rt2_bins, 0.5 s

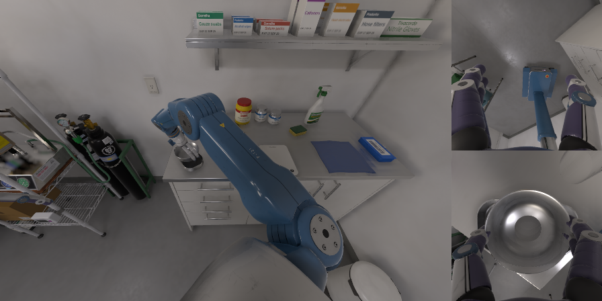R 675 -341 56, -3 -31 -95, -100 4 2, 117, tips 0 -67 146, 12 67 147, -12 67 146. L 660 225 204, 0 0 -100, 0 -100 0, 126, tips 0 75 145, 12 -74 147, -12 -74 147. Camera 137 -60 629, 48 -52 -70, -72 -69 1

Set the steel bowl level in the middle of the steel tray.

0 127 128 127 128 128 128 5 128 92 126 128 156 126 128 155 125 128 128 128 128 128 128 0 128 128 128 128 128 128 128 128 128
